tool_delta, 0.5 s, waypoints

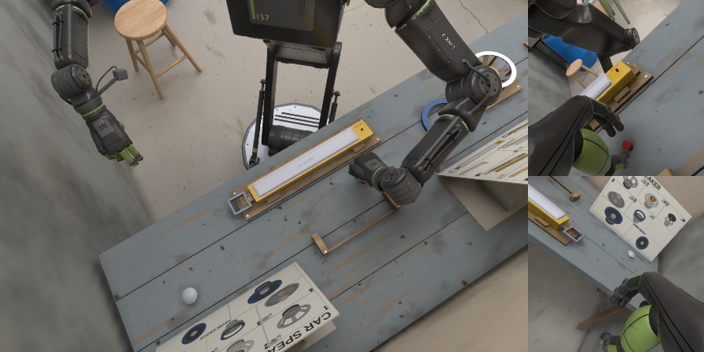R -424 795 404, 1 100 0, 50 0 -87, 42, tips 15 18 124, 23 75 125, 6 75 125, -10 41 66, -21 39 60. L 213 911 354, 0 100 0, 38 0 -93, 28, tips 15 -25 124, 24 -68 126, 6 -68 125, -10 -40 66, -22 -39 60. Base. Camera 951, -8 93 37, 100 8 0

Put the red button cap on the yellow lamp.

R499501501499499500499t500500500i500500500r500500500l500500500 L500500527500500500501t500500500i500500500m500500500r500500500l500501500 B500500499
